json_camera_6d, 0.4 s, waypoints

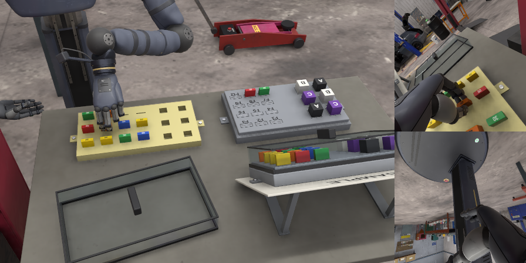R -604 -91 1485, 95 -31 3, 1 14 99, 96, tips 15 -12 123, 21 106 124, 4 106 125, -13 107 122, -28 104 102. L -250 -21 1102, 0 74 67, -18 -66 73, 7, tips 15 -35 125, 23 -57 126, 6 -57 126, -10 -40 66, -22 -39 59. Base. Camera 1666, 0 -71 -70
{"right": {"position": [-0.604, -0.091, 1.485], "rotation": [0.308, 0.942, -0.136, 0.013, 0.138, 0.990], "gripper": 0.096, "thumb": [0.015, -0.012, 0.123], "index": [0.021, 0.106, 0.124], "middle": [0.004, 0.106, 0.125], "ring": [-0.013, 0.107, 0.122], "little": [-0.028, 0.104, 0.102]}, "left": {"position": [-0.250, -0.021, 1.102], "rotation": [-0.984, 0.116, -0.134, -0.177, -0.662, 0.728], "gripper": 0.007, "thumb": [0.015, -0.035, 0.125], "index": [0.023, -0.057, 0.126], "middle": [0.006, -0.057, 0.126], "ring": [-0.010, -0.040, 0.066], "little": [-0.022, -0.039, 0.059]}, "base": [0.000, 0.000, 0.000]}

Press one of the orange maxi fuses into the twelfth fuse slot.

{"right": {"position": [-0.604, -0.091, 1.485], "rotation": [0.308, 0.942, -0.136, 0.013, 0.138, 0.990], "gripper": 0.096, "thumb": [0.015, -0.012, 0.123], "index": [0.021, 0.106, 0.124], "middle": [0.004, 0.106, 0.125], "ring": [-0.013, 0.107, 0.122], "little": [-0.028, 0.104, 0.102]}, "left": {"position": [-0.250, -0.032, 1.092], "rotation": [-0.984, 0.115, -0.134, -0.177, -0.662, 0.728], "gripper": 0.000, "thumb": [0.017, -0.057, 0.116], "index": [0.022, -0.047, 0.122], "middle": [0.006, -0.048, 0.121], "ring": [-0.010, -0.040, 0.063], "little": [-0.021, -0.039, 0.057]}, "base": [0.000, 0.000, 0.000]}
